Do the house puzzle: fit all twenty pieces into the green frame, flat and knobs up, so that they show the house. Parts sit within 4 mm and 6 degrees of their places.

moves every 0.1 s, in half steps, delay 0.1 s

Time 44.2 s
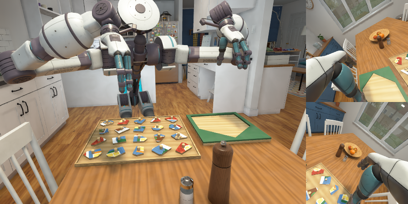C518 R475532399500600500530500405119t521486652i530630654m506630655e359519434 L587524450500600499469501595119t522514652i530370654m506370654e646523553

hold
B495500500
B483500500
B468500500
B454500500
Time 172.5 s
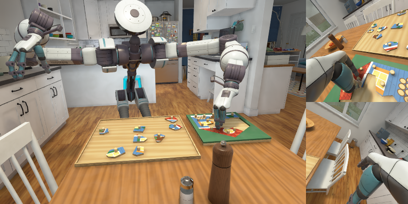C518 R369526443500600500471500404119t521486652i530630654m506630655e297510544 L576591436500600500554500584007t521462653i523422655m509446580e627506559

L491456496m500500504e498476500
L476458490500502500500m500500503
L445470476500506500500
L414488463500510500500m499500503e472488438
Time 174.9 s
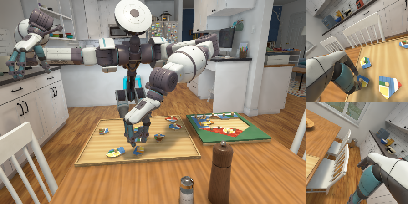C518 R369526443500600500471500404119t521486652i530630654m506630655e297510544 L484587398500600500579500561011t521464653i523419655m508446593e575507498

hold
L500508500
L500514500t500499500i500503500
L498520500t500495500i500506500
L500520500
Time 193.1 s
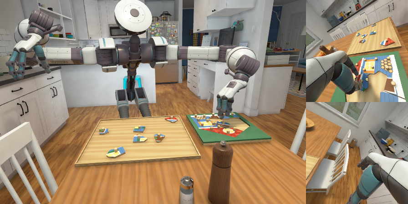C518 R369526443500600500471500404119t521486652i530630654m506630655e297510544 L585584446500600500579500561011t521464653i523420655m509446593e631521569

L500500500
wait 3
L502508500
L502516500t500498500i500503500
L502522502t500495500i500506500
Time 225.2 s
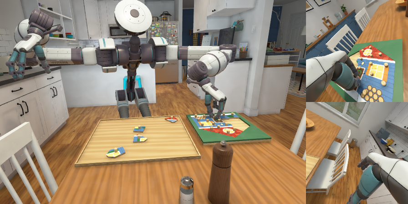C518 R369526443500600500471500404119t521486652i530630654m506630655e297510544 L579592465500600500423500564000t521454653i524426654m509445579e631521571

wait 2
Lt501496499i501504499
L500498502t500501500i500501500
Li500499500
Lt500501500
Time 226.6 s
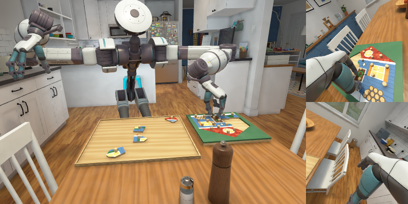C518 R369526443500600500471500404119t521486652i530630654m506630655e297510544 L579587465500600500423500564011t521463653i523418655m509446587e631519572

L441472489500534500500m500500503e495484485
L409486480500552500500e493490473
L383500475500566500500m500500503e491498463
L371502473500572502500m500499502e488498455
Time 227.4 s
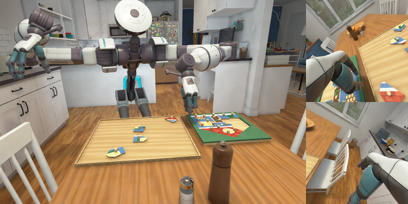C518 R369526443500600500471500404119t521486652i530630654m506630655e297510544 L540581457502600501489500599011t521464653i523419655m509446592e626516556

L367500472501576504500e461496422
L367500472501576504500e457496419
L369500473499576504500e448496414
L373502473499574504500e439500410
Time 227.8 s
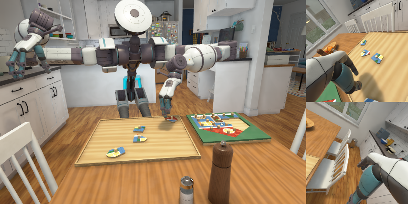C518 R369526443500600500471500404119t521486652i530630654m506630655e297510544 L512581451501600501542499591011t521464653i523419655m509446592e618514539

L383508475501566504500e435508412
L400516478501556504500e440516426
L428524485501540504500
L453530490498526502500
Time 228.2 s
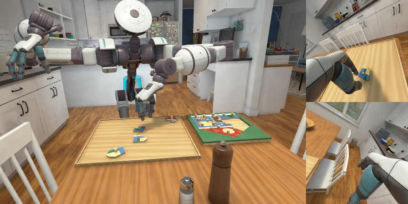C518 R369526443500600500471500404119t521486652i530630654m506630655e297511544 L488583446501600500580499561011t521464653i523419655m509446592e605515522

L475524496498514502500
L489514498500506502500
hold
hold
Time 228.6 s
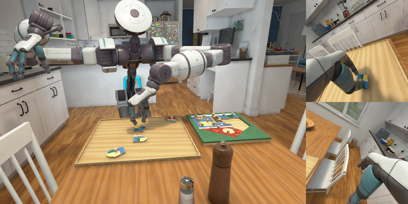C518 R369526443500600500471500404119t521486652i530630654m506630655e297510544 L481587445500600500587500550011t521464653i523419655m509446592e600519517

hold
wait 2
L500508500
L500514500t500499500i500501500
L500520500t500495500i500504500
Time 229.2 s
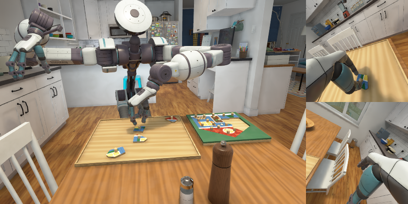C518 R369526443500600500471500404119t521486652i530630654m506630655e297510544 L481588445500600500587500550011t521464653i523419655m509446592e600519517

L500522500
L500520500t500496500i500505500
L500514500t500496500i500505500
L500508500t500496500i501505500
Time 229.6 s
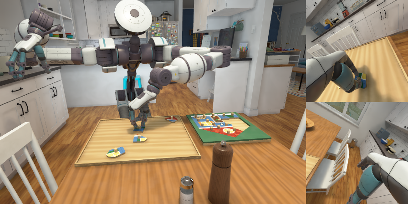C518 R369526443500600500471500404119t521486652i530630654m506630655e297510544 L481592445500600500587500550004t521459653i524423655m509446593e600522516

L500506500t500496500i501505500e500498500
Lt500500499i500501500e500496500
Lt500497499i500504499m500500499
Lt501493498i501507498m500500496
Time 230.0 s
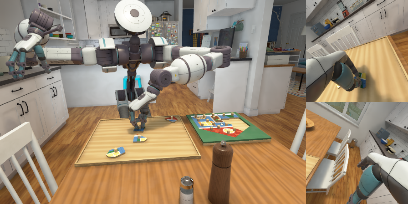C518 R369526443500600500471500404119t521486652i530630654m506630655e297510544 L481593445500600500587500550000t521457653i524427655m509446593e600522516

L500500500t501491498i502509497
L500482500m500500496
L502460500t501491497i502509497m500500496
L510444500500496500500m500500496e510466508
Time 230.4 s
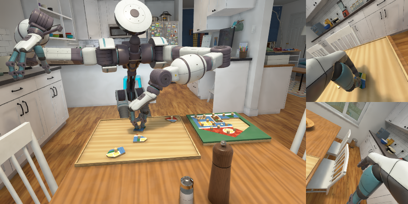C518 R369526443500600500471500404119t521486652i530630654m506630655e297510544 L481592445500600500587500550000t521456653i525429655m509446588e600522516

L527446503500488500500i501508497m500500496
L563464509500474500500t502491498m500500496
L598484512500460500500e560480570
L627498515500448500500m500500496e572486592
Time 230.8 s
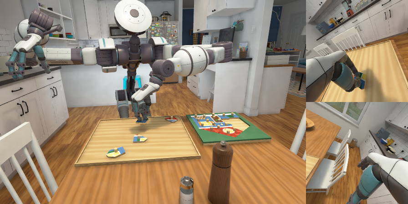C518 R368526443501600500471500404119t521486652i530630654m506630655e297510544 L487582446500600500582500558000t521456653i525428655m509445583e605516522

L637500517500444500500e572492603
L640500519502442498500e563500600
L638500519502442498500m500499498e555502598
L639500517500440498500e546502595
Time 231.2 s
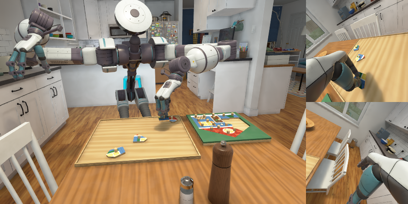C518 R369526443501600500471500404119t521486652i530630654m506630655e297510544 L515582449499600500553500585000t521455653i525428655m509445580e620514542

L641500515500440498500e542502594
L641502517502442498500e534504587
L639502517502442498500e527502578
L639500517502442498500e522502573
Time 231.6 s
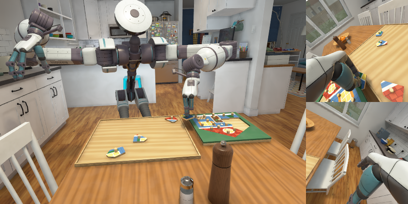C518 R369526443501600500471500404119t521486652i530630654m506630655e297511544 L545582453499600500512500599000t521456653i525428654m509444578e629515562

L641502517501440496500e519506568
L641502517501440496500e515502560
L639502515501442496500e511500551
L635500514502444498500e507500539
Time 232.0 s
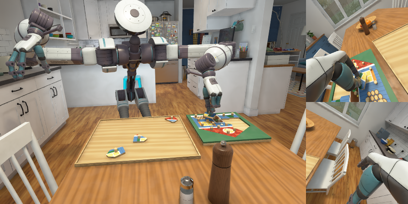C518 R369526443501600500471500404119t521486652i530630654m506630655e297510544 L575582456499600500470500595000t521456653i525428654m509444578e633515577

L625502514502448498500t503491498e506498533
L602512512502456498500
L577520508501466496500
L547530503501480496500
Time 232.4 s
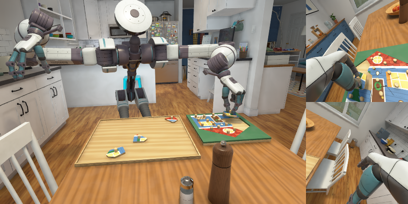C518 R369526443500600500471500404119t521486652i530630654m506630655e297511544 L600582459498600500437499578000t522456653i525428654m509444578e634516585

L525536502502490498500
L510528500
L502516500
hold
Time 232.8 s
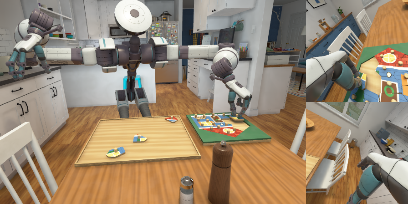C518 R369526443500600500471500404119t521486652i530630654m506630655e297511544 L608589460499600500429499571000t522456653i525428654m509444578e634518585

hold
hold
hold
hold
L500502500500492500500
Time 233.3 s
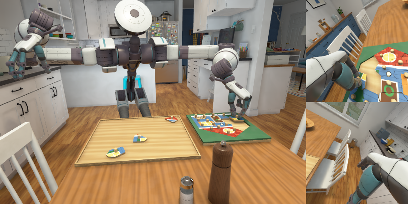C518 R369526443500600500471500404119t521486652i530630654m506630655e297511544 L607589460500600500430500571000t522456653i525428654m509444578e634518585

L502502500498484500500
L502502500500482498500
L502500500500484498500
L500504500500488500500
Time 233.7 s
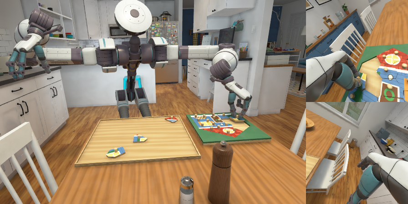C518 R369526443500600500471500404119t521486652i530630654m506630655e297511544 L608590460500600500423500563000t522456653i525428654m509444578e634519583

L500508500e499496492
L500510502502500500500
L500508502
L501508504
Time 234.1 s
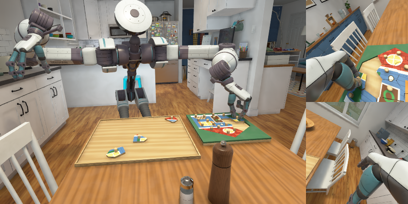C518 R369526443500600500471500404119t521486652i530630654m506630655e297510544 L608591460500600500420500561000t522456653i525428654m509444578e634518581

L501504504
L503502506
hold
hold
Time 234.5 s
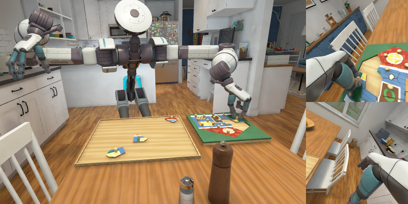C518 R369526443500600500471500404119t521486652i530630654m506630655e297510544 L608592461500600500421500561000t522456653i525428654m509444578e634519582

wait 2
L500500502t501495498i500504499
Lt500499500i500500501
Lt500501500i500499500
L500498500
Lt500501500i500499499
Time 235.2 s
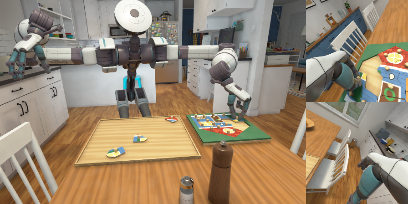C518 R369526443500600500471500404119t521486652i530630654m506630655e297510544 L608592461500600500421500561001t522457654i525427655m509444578e634519583

Lt500501500
L500496500t500505500i499495500m500500501
L500492500t500507499i499493500m500501507
L500480500
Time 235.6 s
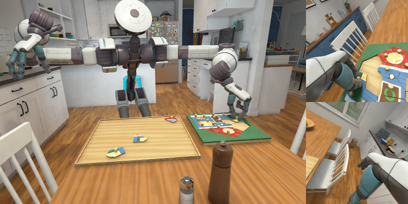C518 R369526443500600500471500404119t521486652i530630654m506630655e297510544 L608591461500600500421500561004t522459654i525425654m509444578e634519583

L500466498t499503500i499498501m500501506
L491458496500506500500i499500500
L474458493500516500500m500500503
L439472481500538500500e499488492
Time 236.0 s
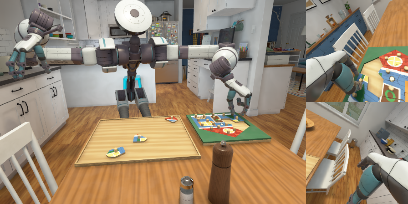C518 R369526443500600500471500404119t521486652i530630654m506630655e297510544 L608585461500600500422500562012t521465653i523420655m509446586e634517583

L407488470500560502500m500500503e497492484
L383498463500574502500m500500503e495496472
L372502458498582502500e493496465
L366500458498586502500m500500503e492496455
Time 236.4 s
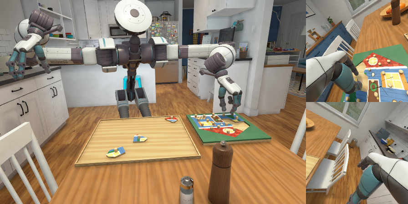C518 R369526443500600500471500404119t521486652i530630654m506630655e297510544 L590581456500600501450499587011t521465653i523420654m509446589e633516580

L366500458498586502500m499500503e485498440
L366500458499586504500e481498430
L366500456499586504500e475496419
L368502457501586504500e466502405
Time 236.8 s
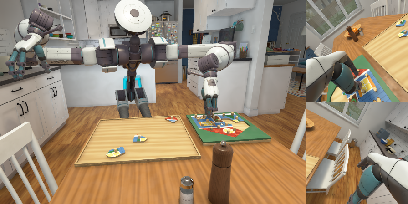C518 R369526443500600500471500404119t521486652i530630654m506630655e297510544 L562581447501600500510500599011t521465653i523420654m508446592e630514567

L368498455501586504500e459506398
L366502456501586504500e449516389
L363500454499586504500e435524380
L366504456500586502500e422536374
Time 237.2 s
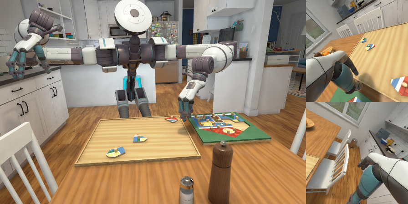C518 R369526443500600500471500404119t521486652i530630654m506630655e297510544 L534581438501600500566499575011t521465653i523420654m508446593e621515546

L366500456500586502500e405540369
L366500458500584502500e391538372
L370500457500582502500e375532375
L383508463500574502500e371528387
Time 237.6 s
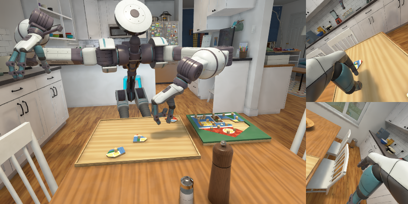C518 R369526443500600500471500404119t521486652i530630654m506630655e297511544 L506581429500600500598500522011t521465653i523420654m508446593e602522519

L400516468500564500500e377524407
L429526479500546500500e405520436
L453528486500530498500
L478520492500514498500
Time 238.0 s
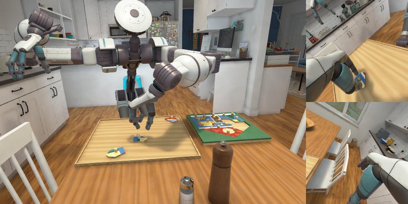C518 R369526443500600500471500404119t521486652i530630654m506630655e297510544 L485585422499600500597501475011t521465653i523420654m508446593e578528500

L491512498
L500506500500500500500
L500502500
hold
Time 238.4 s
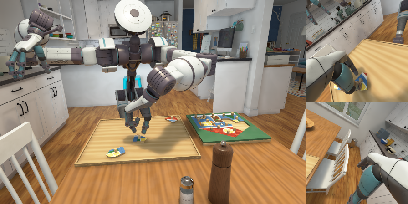C518 R369526443500600500471500404119t521486652i530630654m506630655e297510544 L482588421500600500595500469011t521465653i523420654m508446593e573530497

hold
hold
L500506500
L500514500t500497500
L500520500t500494500i500503501
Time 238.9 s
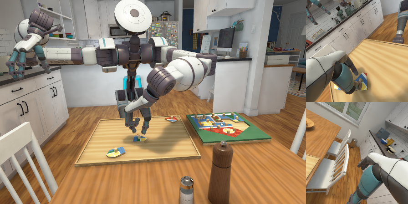C518 R369526443500600500471500404119t521486652i530630654m506630655e297510544 L482588421500600500595500469011t521465653i523420654m508446593e573530497

L500522498
L500518498t500495500i501505500
L500514500t500495500i501507500
L500510500t500495500i501507500
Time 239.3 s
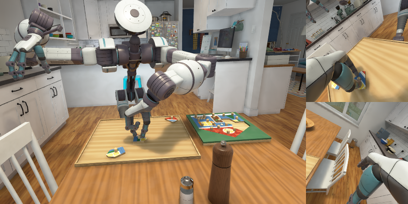C518 R369526443500600500471500404119t521486652i530630654m506630655e297510544 L482592421500600500595500469004t521459653i523423655m508446593e572532497

L500508500t500495500i501506500
Lt500498499i500503499
Lt501494498i501506498m501500498
Lt501491496i501510496m501501496
L500500500t501490497
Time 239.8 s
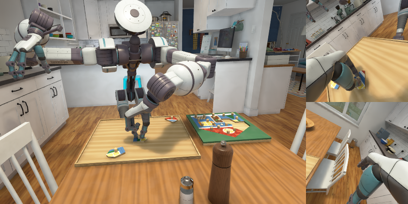C518 R369526443500600500471500404119t521486652i530630654m506630655e297510544 L482593421500600500595500469000t521456654i524427656m508446592e572533497

L500482500t501489497i502511497m500500496
L502460502t501491498i501509498m500500496e508474501
L511444502498494500500t501494499i501506499m500500496e519464505
L525444505500482500500t501495499i501505498m500500496e538466517
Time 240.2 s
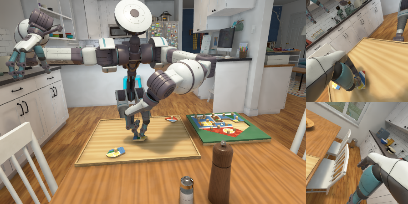C518 R369526443500600500471500404119t521486652i530630654m506630655e297510544 L482590421500600500595500469000t521455653i524428655m509446587e573531497

L555464512500458500500m500499497e575476545
L589486520500436500500i501506498e612480577
L615498526500418500500e631476602
L623500528498410502500t501493498i501507498e629468616
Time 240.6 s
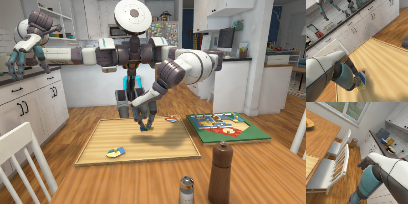C518 R369526443501600500471500404119t521486652i530630654m506630655e297510544 L493582423501600500600499497000t521456654i524428655m509446583e588525506

L621500528498410502500t501492498i501508498m500499499e613460615
L617500527498414502500t501491497i501509497m500499497e594456611
L613500526500416500500t501490497i501510497
L610500524500418500500i502511497m500500497
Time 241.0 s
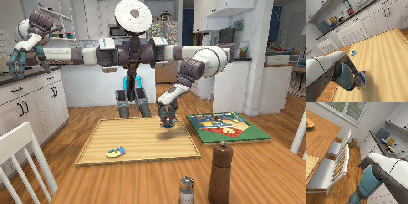C518 R369526443501600500471500404119t521486652i530630654m506630655e297511544 L518582429500600500582500557000t521455653i524428655m509445582e611517529

L610500524498418500500e553510590
L615500526498416498500e546542585
L620502525500412498500e536536573
L625502526500408498500e528512562
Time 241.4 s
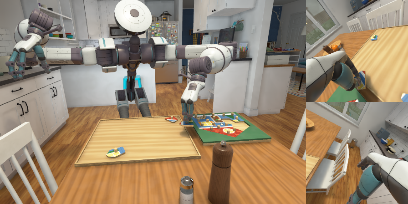C518 R369526443501600500471500404119t521486652i530630654m506630655e297510544 L542582434499600500535500594000t521455653i525428656m509445579e623517548

L625498526499406496500
L625500526501406496500
L627502525501406496500e508500521
L629502525501406496500e504498511
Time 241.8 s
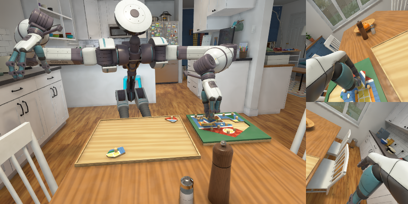C518 R369526443501600500471500404119t521486652i530630654m506630655e297510544 L568582439498600500469500595000t521455653i525428656m509445579e628519560

L625500526503408495500e500498500
L618502525503412495500e496500489
L604506522503422495500e495502487
L583514517503438495500e495494485
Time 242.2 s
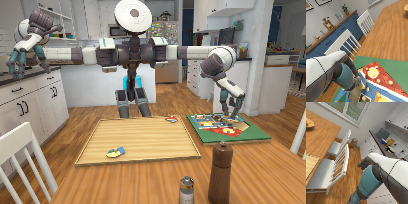C518 R369526443500600500471500404119t521486652i530630654m506630655e297510544 L594582445498600499417499556000t521455653i525428656m509445579e629519562

L559524511503456495500e495496485
L536534508504474497500e495506487
L517534505504486497500t502490497e496510491
L506524501t503491498i501509497
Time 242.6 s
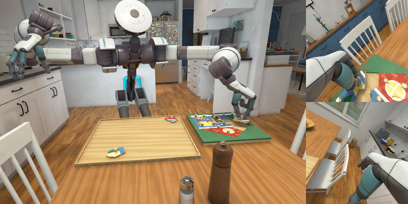C518 R369526443500600500471500404119t521486652i530630654m506630655e297511544 L607586447499600499403499524000t521455653i525428656m509445579e628519560

L500510500t502494499i500506498
L498504500t502495499i500505498m500500502
Lm500500503
Lm500501504
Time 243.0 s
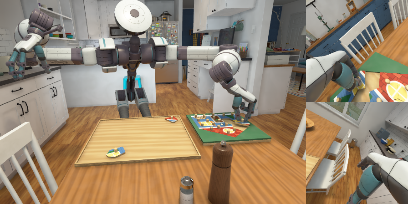C518 R369526443500600500471500404119t521486652i530630654m506630655e297510544 L608590448500600500402500522000t522456654i524428655m509445579e627520559

hold
hold
L500500500500506500500
L502502502500510500500
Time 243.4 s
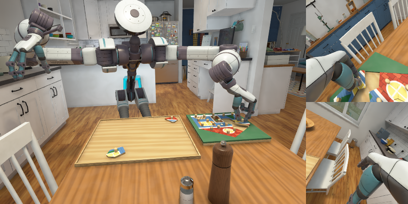C518 R369526443500600500471500404119t521486652i530630654m506630655e297510544 L608590448500600500402500522000t522456654i524428655m509446583e627520559

L502506502500508500500
L502508502
L502510502
L502510502
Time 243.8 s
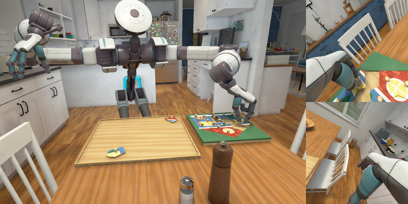C518 R369526443500600500471500404119t521486652i530630654m506630655e297510544 L608591448500600500404500527000t522456654i524428655m509446583e628521560

L502508502
L503504504
L503502504
L503502504t500495498m500500501
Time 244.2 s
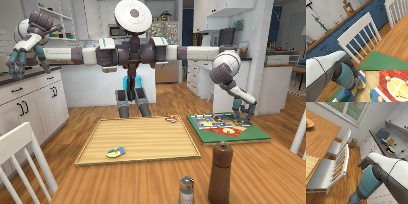C518 R369526443500600500471500404119t521486652i530630654m506630655e297510544 L609592448500600500404500527000t522456654i524428655m509446583e628522561

L502500502
hold
hold
Lt500494499
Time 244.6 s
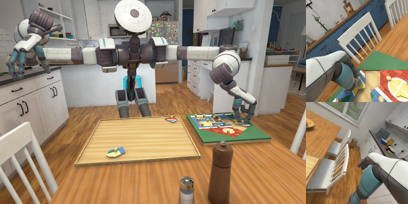C518 R369526443500600500471500404119t521486652i530630654m506630655e297510544 L609592449500600500404500527000t522456653i524428655m509446584e628522561

hold
hold
Lt500497499i500503499
L500498500t500500499i500501500
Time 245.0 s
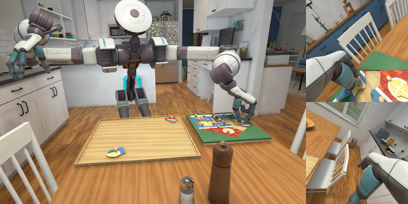C518 R369526443500600500471500404119t521486652i530630654m506630655e297510544 L609592449500600500404500527000t522456654i524428655m509446584e628522561

Lt500501500i500499500
Lt500501500
Lt500501500i500499500
Lt501501500i500499500
